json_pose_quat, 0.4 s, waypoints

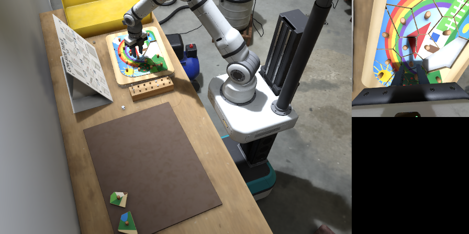R 416 -434 933, 1 -1 -100, -92 -39 -1, 30. Base. Camera 652 827 2078, -20 -56 -80, -94 34 -1
{"arm": {"position": [0.416, -0.434, 0.933], "rotation": [0.002, 0.834, -0.552, 0.008], "gripper": 0.030}, "base": [0.000, 0.000, 0.000]}

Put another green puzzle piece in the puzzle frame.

{"arm": {"position": [0.440, -0.372, 0.977], "rotation": [0.003, 0.836, -0.548, 0.004]}}
